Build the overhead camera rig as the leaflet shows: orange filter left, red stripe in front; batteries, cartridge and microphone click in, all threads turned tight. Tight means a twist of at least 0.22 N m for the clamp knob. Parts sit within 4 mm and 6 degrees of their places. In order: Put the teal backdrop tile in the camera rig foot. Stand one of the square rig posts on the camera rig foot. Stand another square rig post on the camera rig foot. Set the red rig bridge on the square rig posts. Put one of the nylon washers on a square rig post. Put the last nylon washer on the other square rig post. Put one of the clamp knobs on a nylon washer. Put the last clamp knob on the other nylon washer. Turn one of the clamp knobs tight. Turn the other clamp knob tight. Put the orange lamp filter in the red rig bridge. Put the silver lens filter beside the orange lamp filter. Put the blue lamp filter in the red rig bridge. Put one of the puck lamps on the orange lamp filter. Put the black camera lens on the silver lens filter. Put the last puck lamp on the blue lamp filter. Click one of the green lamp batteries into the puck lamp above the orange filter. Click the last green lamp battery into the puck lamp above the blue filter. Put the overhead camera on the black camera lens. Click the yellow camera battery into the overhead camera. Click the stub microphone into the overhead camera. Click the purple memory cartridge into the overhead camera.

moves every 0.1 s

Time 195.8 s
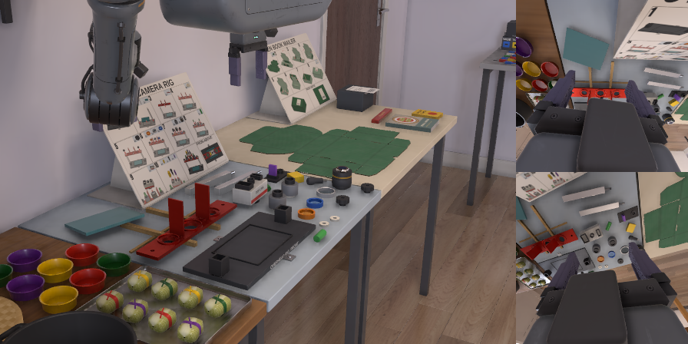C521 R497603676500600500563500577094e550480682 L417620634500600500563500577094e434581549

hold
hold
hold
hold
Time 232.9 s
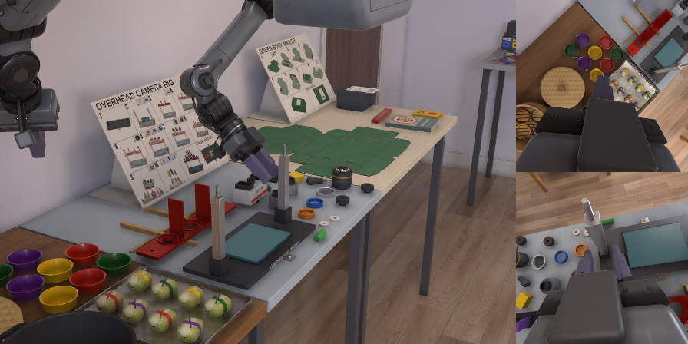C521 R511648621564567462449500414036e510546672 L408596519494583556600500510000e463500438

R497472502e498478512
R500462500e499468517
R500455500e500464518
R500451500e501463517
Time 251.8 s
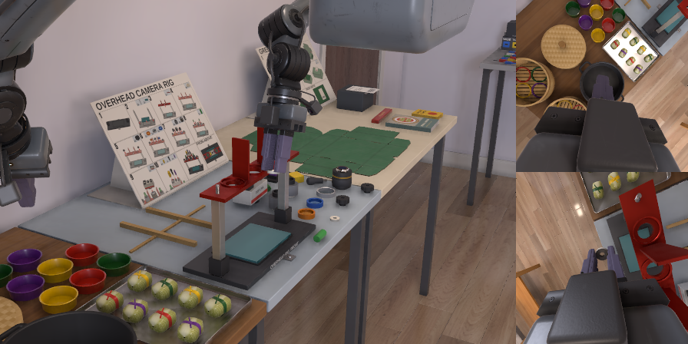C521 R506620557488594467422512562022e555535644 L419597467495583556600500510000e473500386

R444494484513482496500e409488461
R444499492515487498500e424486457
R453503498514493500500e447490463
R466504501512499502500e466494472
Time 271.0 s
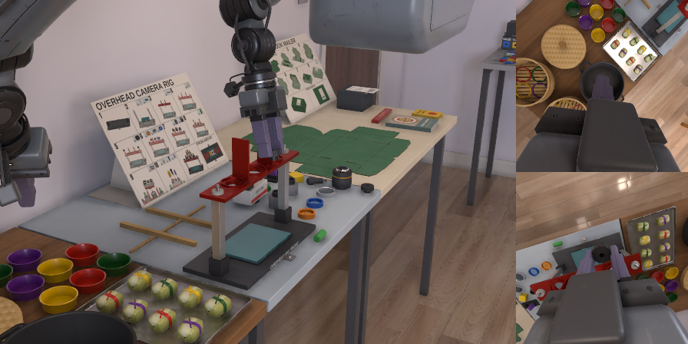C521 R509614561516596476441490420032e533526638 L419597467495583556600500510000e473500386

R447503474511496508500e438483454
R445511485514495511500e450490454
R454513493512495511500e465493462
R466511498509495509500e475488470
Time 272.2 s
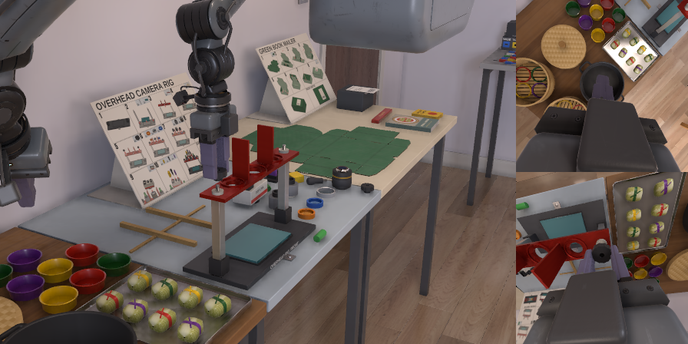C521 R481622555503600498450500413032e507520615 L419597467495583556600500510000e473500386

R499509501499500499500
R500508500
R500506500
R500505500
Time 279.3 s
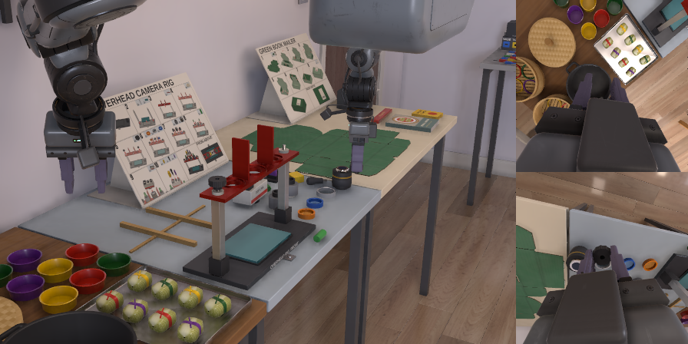C521 R567656660499600495490495401031e601523647 L437600489489592537599506515043e464512392

R469456474497483500500 L536508548486498499500e448557554
R469457475498481501500 L536508548487499498500e443543573
R468459474500480501500 L534507548487499498500e443525589
R467460473501478502500 L534508547487499498500e448504599
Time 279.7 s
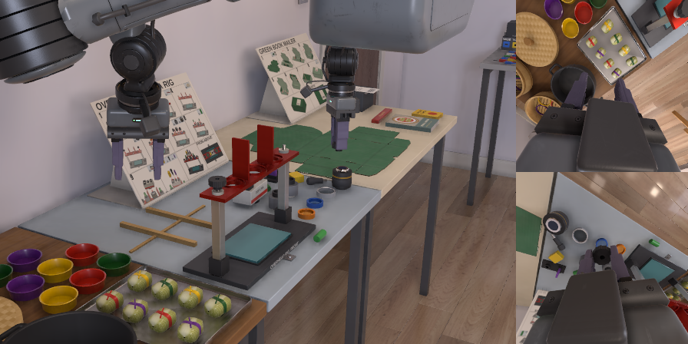C521 R553637648500600494520494402031e606516646 L453604510490598519599507516052e441530422

R465462471501476502500 L534510548488499497500e460488605
R464465469501474502500 L535511549489498497500e474479605
R461471466502472502500 L534513550490497496500e490475602
R460477463502471501500 L534515551492497496500e503474594
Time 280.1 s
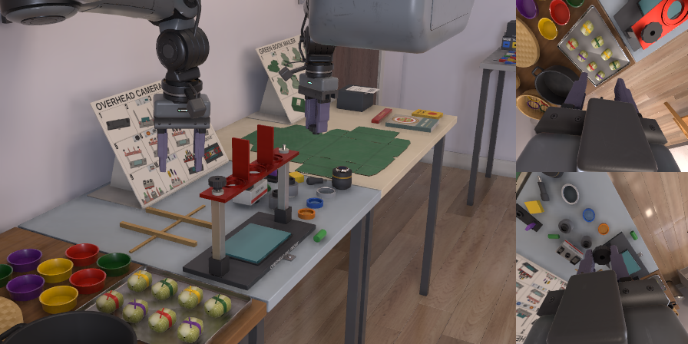C521 R536622634499600496558498418031e601514648 L468609531494600503598505518052e430522468

R458484460502471501500e453501510 L532517552495496496500e514474585
R460490460503473500500e445502508 L529519551497495496500e520481571
R467495466502478500500e450503504 L523517543500496496500e520497549
R475499474501484500500 L517514532502497497500
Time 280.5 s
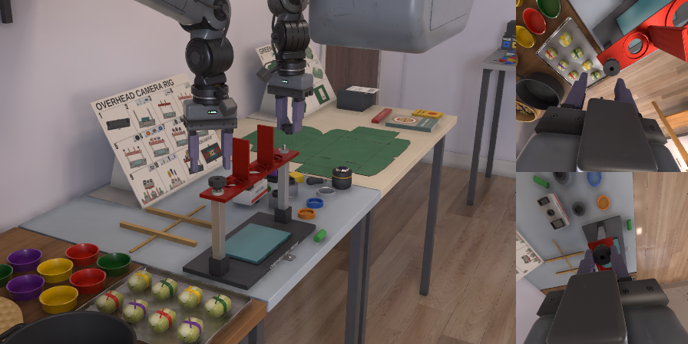C521 R520618619500600500584500446031e579515651 L480617551499600499597501525052e439515499

R486501485500491500500 L511509519502498498500
hold
R500500500500500500500
hold
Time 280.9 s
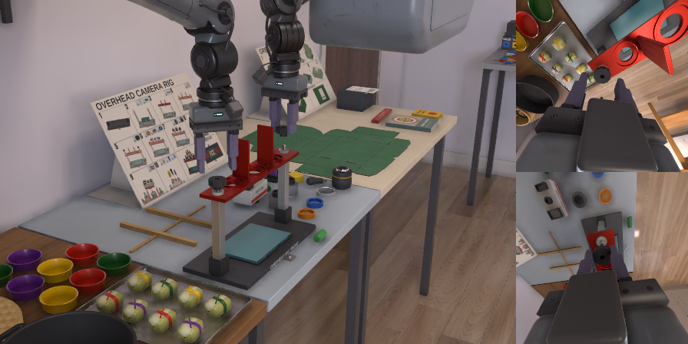C521 R518619617500600500587500450031e573516651 L482618554500600500597500526052e441518503

L500501500
R500505501 L500507500
R501511502 L500514500
R502513502501500499500 L501516500
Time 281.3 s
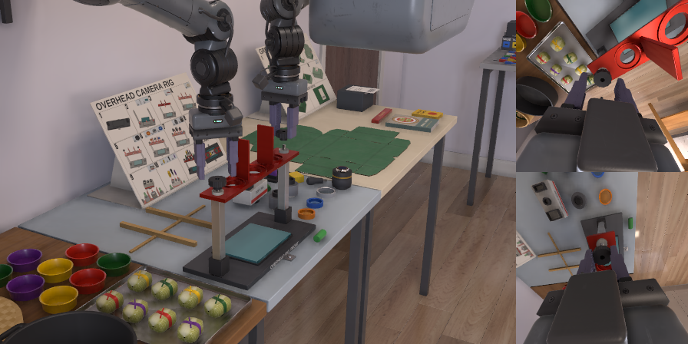C521 R518622617500600500586500450031e573517651 L482623554500600500597500526052e441520503

R501510502 L501515500500500500475
R500507501 L499510500
R500506500
R500505499
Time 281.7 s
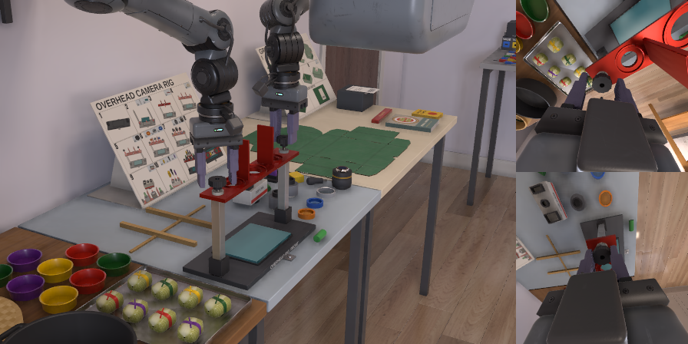C521 R518625617501600501586500450031e572519651 L482626554500600500597500526051e442523503

R500505500
hold
R500501500
hold
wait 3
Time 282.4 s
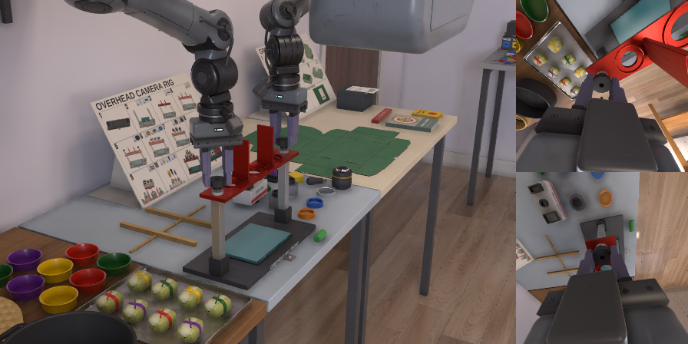C521 R518626617501600501587500450031e571519651 L482626554500600500597500526032e442523503

R500501500500523500505 L500500500500522500500e501491505
R500501500500546501500 L500500500500544500500
R500501500501553501500 L500500500500551500500
R500501500501554500500e501502500 L501500500500552500500e503483509
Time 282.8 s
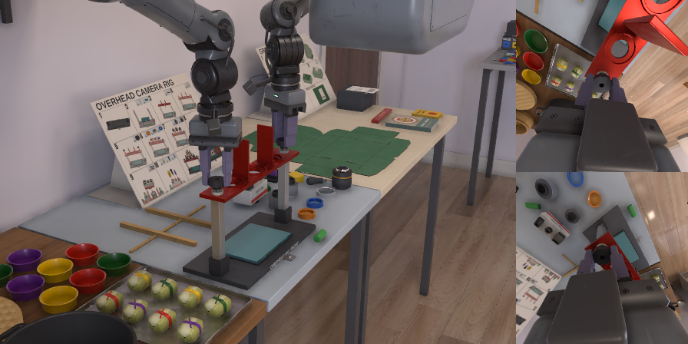C521 R518626617500600500548500412031e573521651 L482626554500600500596500474032e442518506

R500501501501554500500 L500500500500552500500
R500501501501554501500 L500500500500552500500e505482510
R500501500501554501500 L500500499500552500500
R500501500501554500500 L500500500500552500500
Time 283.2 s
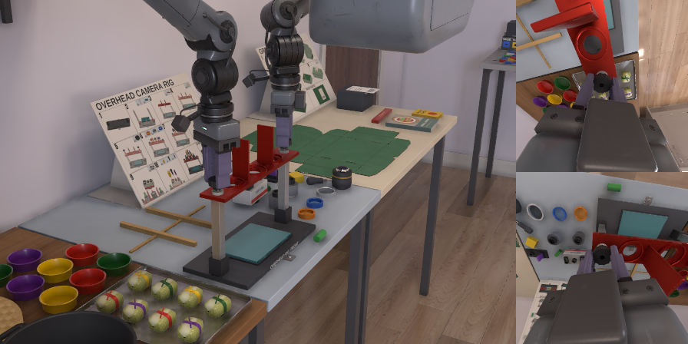C521 R518626617500600500468500405032e574522650 L482626554500600500548500412032e445511510

R500501501501554500500e500502500 L500500500500552500500
R501501501501554500500 L500500500500552500500e502493504
R501501501501554500500 L500500500500552500500e499502499
R500501500501554500500 L500500499500552500500e500501499
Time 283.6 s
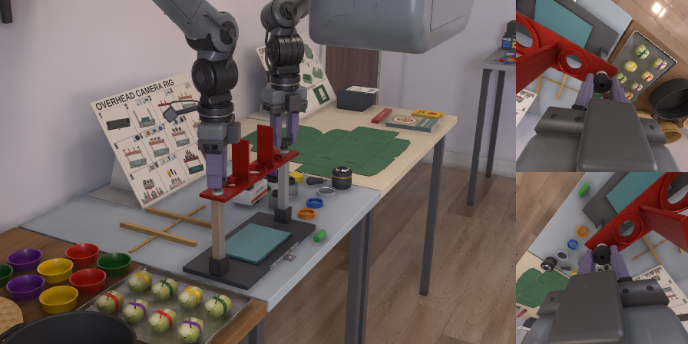C521 R518626617500600500408500460032e575523650 L482626555500600500471500404032e446508512

R500501500501554500500 L500500499500553500500e500499500
R500501500501554500500 L500500500500553500500e499502499
R501501500501554500500 L500500500500552500500e499500500
R501501501501554500500 L500500500500552500500e500498501
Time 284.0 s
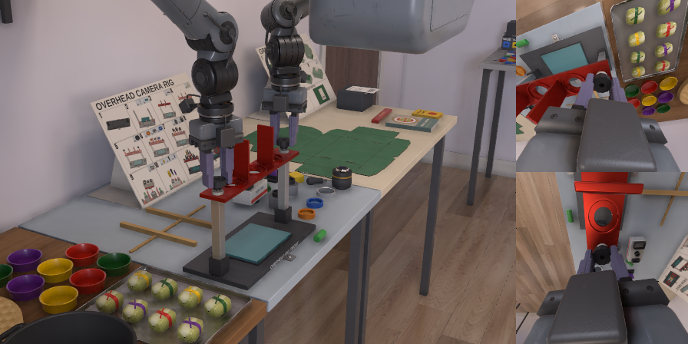C521 R518626617500600501408500540032e575525650 L482626554500600500411500455032e446508511

R500501501500553500500 L500500500500552500500e503497503
R500501500500554500500 L500500500500552500500e500500500
R500501500501554500500 L500500500500552500500e500500500
R500501500500554500500 L500500500500553500500e500501500
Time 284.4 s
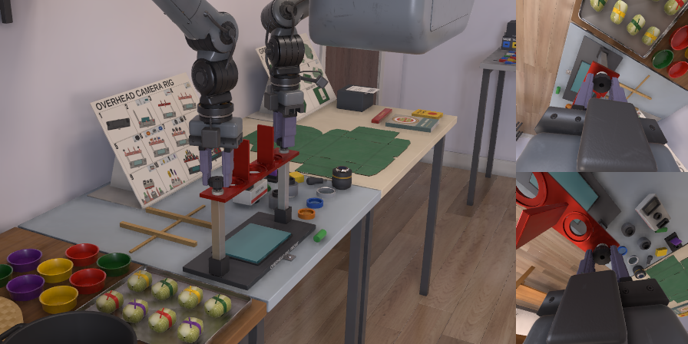C521 R518626617500600501467499595032e576526650 L482626554500600500405500532032e446507512

R500501500500554500500 L500500500500552500500e499501499
R500501500500554500500 L500500499500552500500e500499500
R500501500500553500500 L500500499500552500500e500500500
R500501500500550500513 L500500500500553500500e501499501
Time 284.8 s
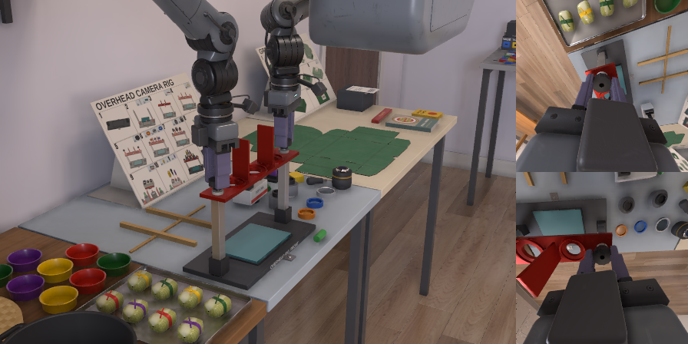C521 R518626618500600500538500593032e577528649 L482626554500600500448500586032e446507512

R500501499501534500500 L500500500500553500500e500499501
R500501499500516500500 L500500500500549500513
R500501500500505500500 L500500500500532500500
L500500500500515500500
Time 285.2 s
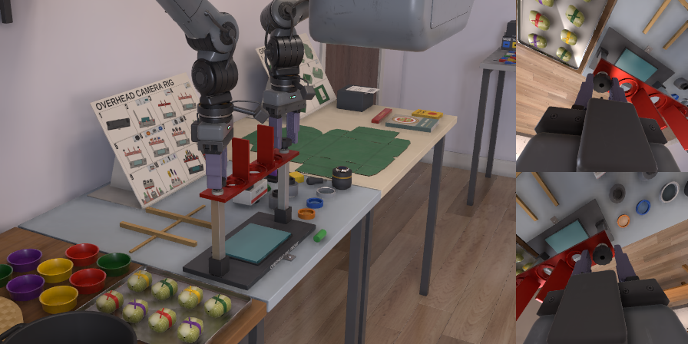C521 R518627618500600501573499568045e577528649 L482626555500600500523500597032e447505513

L500500499500505500500
hold
hold
hold
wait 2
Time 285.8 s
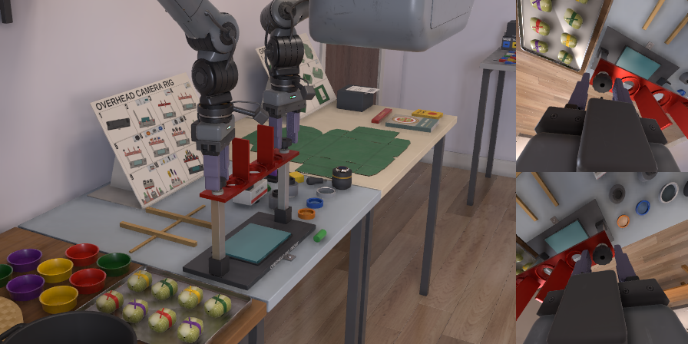C521 R518627617500600501573499568045e577528649 L482626554500600500527500596045e447505514

R500500500500478500500 L500500501500477500500
R500500500500457500500 L500500501500454500500
R500500500500450499500 L500500499500447500500
R500500500500449499500 L500500500500447500500
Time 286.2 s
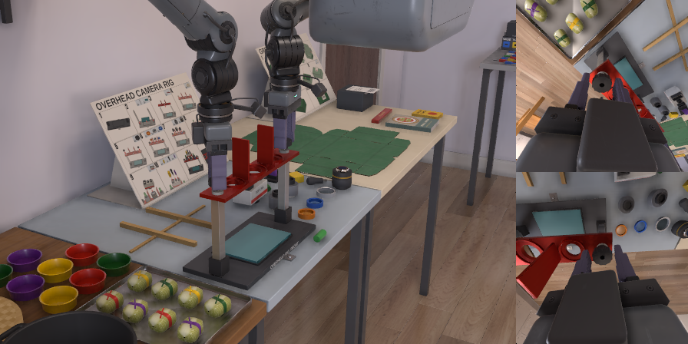C521 R518627617501600501529499596045e576528649 L482626554500600500473500596045e445510510

R499500500499449500500 L500501500500446500500
R500500500499449500500 L500501500500446500500
R501500500500449500500e496495501 L500500500500446500500
R501500500500449500500 L500500500499446500500
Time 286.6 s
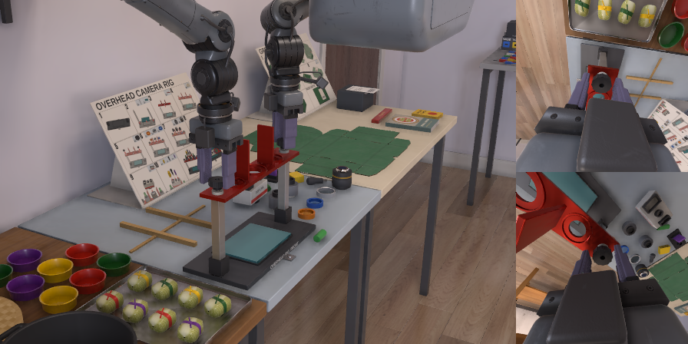C521 R518627617500600500453500588045e576526650 L482626554500600500411500545045e442518505

R500499500500449500500 L500500500499446500500
R500500500500449499500 L500500500500446501500
R499500500500449499500 L500500499500446501500
R500500500500449500500 L500500500500446500500
